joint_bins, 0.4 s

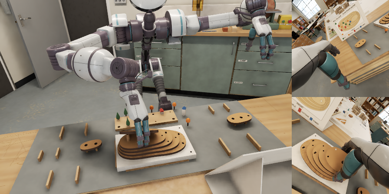R joints 124 42 -85 90 -116 69 -135, 902 -174 880, -4 -2 -100, 99 11 -4, 98, tips 21 -1 153, 30 117 154, 6 117 155. L joints 76 93 -17 122 84 -76 32, 605 474 1041, 0 0 -100, -100 0 0, 119, tips 21 14 152, 30 -130 154, 6 -130 154. Torso joints 281. Base. Camera 1500 -213 1393, -85 10 -51, 15 99 -6

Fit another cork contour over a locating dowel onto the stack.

121 145 126 161 68 112 167 209 128 128 128 128 128 128 128 128 128 128 128 128 128 128 128 128 255 128 128 128 128 128 128 128 128 128 128 128 128 128
